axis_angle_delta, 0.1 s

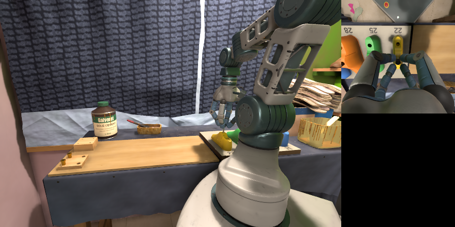R 191 -310 120, 1 1 -100, 100 -7 1, 22, tips 0 -20 158, 20 0 157, 0 20 157, -20 0 157. Base. Camera 55 339 324, 51 -82 -25, -85 -53 1

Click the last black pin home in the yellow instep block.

position: 0.0 0.1 0.6; rotation: -0.95 0.29 0.04 0.7; thumb: 0.0 0.1 -0.1; index: 0.0 0.0 0.0; middle: 0.0 0.0 0.0; ring: 0.0 0.0 0.0
base: 0.0 0.0 0.0
